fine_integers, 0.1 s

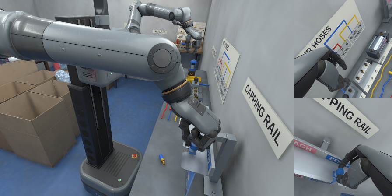R 576 -350 1071, 1 -1 -100, 99 -13 1, 6, tips 17 30 123, 25 61 125, 6 45 64, -14 43 56. L 438 327 1141, -1 0 -100, -95 30 1, 13, tips 17 -26 124, 25 -67 125, 6 -44 75, -13 -40 67. Base. Camera 564 -643 1358, -33 79 -51, 91 41 3
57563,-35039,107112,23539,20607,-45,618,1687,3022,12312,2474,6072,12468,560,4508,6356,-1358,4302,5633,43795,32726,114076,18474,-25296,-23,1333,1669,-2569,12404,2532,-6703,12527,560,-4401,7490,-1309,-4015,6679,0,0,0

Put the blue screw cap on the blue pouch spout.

57567,-35052,106611,23551,20626,-77,0,1924,4103,12004,2379,5021,12149,560,4458,6420,-1347,4306,5624,43769,32748,114089,18473,-25294,-17,1312,1678,-2573,12408,2523,-6710,12525,560,-4402,7501,-1320,-4025,6630,1,0,0
